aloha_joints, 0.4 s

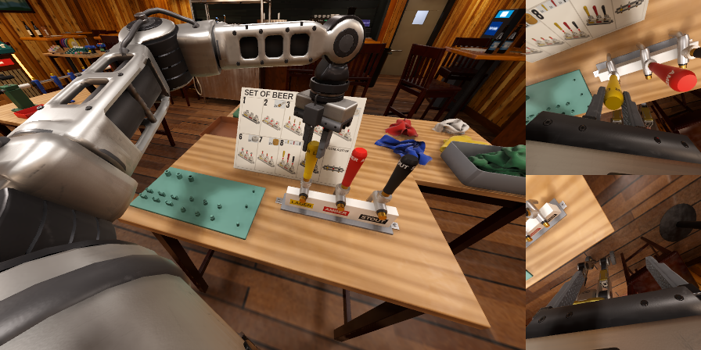R joints 120 61 -90 106 113 -111 50, 377 -281 311, 0 0 -100, 0 -100 0, 110. L joints 109 34 -98 91 105 -93 43, 471 148 218, 0 0 -100, -22 -97 0, 30. Torso joints 455. Base. Head 34 42. Camera 109 47 455, 61 42 -67, 57 -82 0
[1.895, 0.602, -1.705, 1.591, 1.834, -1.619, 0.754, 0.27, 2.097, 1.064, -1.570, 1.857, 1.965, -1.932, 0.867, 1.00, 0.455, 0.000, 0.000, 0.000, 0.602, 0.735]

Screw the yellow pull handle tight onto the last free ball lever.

[1.853, 0.608, -1.649, 1.595, 1.801, -1.648, -0.078, 0.00, 2.096, 1.066, -1.571, 1.860, 1.964, -1.930, 0.867, 1.00, 0.456, 0.000, 0.000, 0.000, 0.600, 0.733]
